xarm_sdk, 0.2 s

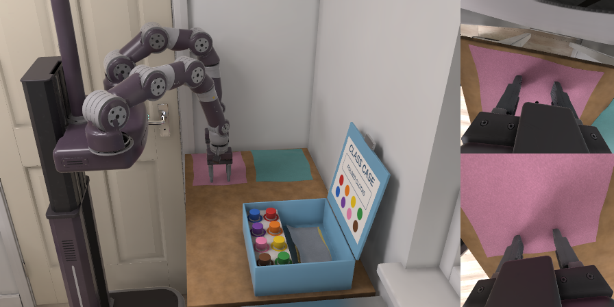R 398 102 13, 0 -1 -100, 100 0 0, 55. L 399 274 13, 0 0 -100, 100 0 0, 54. Base. Camera 301 -1473 1009, 8 87 -49, 100 -9 -1
right.set_servo_cartesian([397.9, 102.1, 13.2, -180.0, 0.4, 90.0])
right.set_gripper_position(495)
left.set_servo_cartesian([399.2, 274.0, 13.1, 179.9, 0.0, 90.1])
left.set_gripper_position(489)
base.move(0.0, 0.0, 0.0)

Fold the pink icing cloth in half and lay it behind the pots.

right.set_servo_cartesian([398.8, 102.9, 12.3, -179.9, 0.4, 90.0])
right.set_gripper_position(488)
left.set_servo_cartesian([400.2, 274.8, 13.0, 180.0, 0.0, 90.1])
left.set_gripper_position(484)
base.move(0.0, 0.1, 0.0)
